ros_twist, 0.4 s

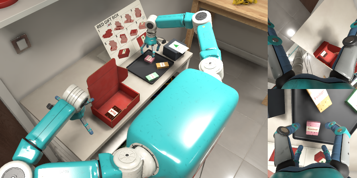R 509 -457 963, 1 1 -100, 54 84 1, 87, tips 0 -50 123, 51 0 123, 0 51 123, -51 0 123. L 385 238 1123, 37 1 -93, 93 1 37, 126, tips 0 105 99, 104 0 100, 0 -104 101, -104 0 100. Base. Camera -148 447 1901, 43 -48 -76, -76 -65 -2

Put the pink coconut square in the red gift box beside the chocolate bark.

right_twist: {linear: {x: 0.003, y: 0.003, z: -0.062}, angular: {x: 0.00, y: 0.01, z: -0.71}}
right_gripper: {position: 0.081}
right_thumb: {thumb_x: 0.000, thumb_y: 0.004, thumb_z: 0.000}
right_index: {index_x: -0.008, index_y: 0.000, index_z: 0.000}
right_middle: {middle_x: 0.000, middle_y: -0.006, middle_z: 0.000}
right_ring: {ring_x: 0.005, ring_y: 0.000, ring_z: 0.000}
left_twist: {linear: {x: 0.000, y: 0.000, z: 0.000}, angular: {x: 0.00, y: 0.00, z: 0.00}}
left_gripper: {position: 0.126}
left_thumb: {thumb_x: 0.000, thumb_y: 0.000, thumb_z: 0.000}
left_index: {index_x: 0.000, index_y: 0.000, index_z: 0.000}
left_middle: {middle_x: 0.000, middle_y: 0.000, middle_z: 0.000}
left_ring: {ring_x: 0.000, ring_y: 0.000, ring_z: 0.000}
cmd_vel: {linear: {x: 0.000, y: 0.000}, angular: {z: 0.000}}
